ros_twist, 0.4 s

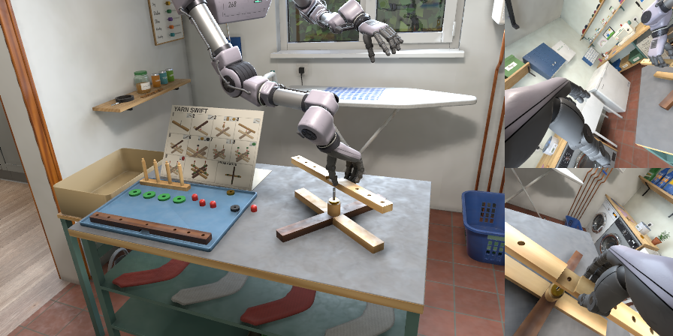R 538 -117 156, 0 0 -100, 32 95 0, 29, tips 15 25 124, 22 69 126, 5 69 125, -13 69 122, -32 64 110. L 419 318 436, 42 2 -91, -80 47 -36, 96, tips 15 12 123, 26 -105 124, 5 -106 125, -16 -106 122, -40 -102 103. Base. Camera 1114 -1049 691, -65 64 -41, 72 69 -7

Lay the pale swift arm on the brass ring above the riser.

right_twist: {linear: {x: 0.002, y: 0.003, z: -0.024}, angular: {x: 0.07, y: 0.08, z: 0.04}}
right_gripper: {position: 0.014}
right_thumb: {thumb_x: 0.000, thumb_y: 0.000, thumb_z: 0.000}
right_index: {index_x: 0.000, index_y: 0.000, index_z: 0.000}
right_middle: {middle_x: 0.000, middle_y: 0.000, middle_z: 0.000}
right_ring: {ring_x: 0.000, ring_y: 0.000, ring_z: 0.000}
right_little: {little_x: 0.000, little_y: 0.000, little_z: 0.000}
left_twist: {linear: {x: 0.000, y: 0.000, z: 0.000}, angular: {x: 0.00, y: 0.00, z: 0.00}}
left_gripper: {position: 0.096}
left_thumb: {thumb_x: 0.000, thumb_y: 0.000, thumb_z: 0.000}
left_index: {index_x: 0.000, index_y: 0.000, index_z: 0.000}
left_middle: {middle_x: 0.000, middle_y: 0.000, middle_z: 0.000}
left_ring: {ring_x: 0.000, ring_y: 0.000, ring_z: 0.000}
left_little: {little_x: 0.000, little_y: 0.000, little_z: 0.000}
cmd_vel: {linear: {x: 0.000, y: 0.000}, angular: {z: 0.000}}
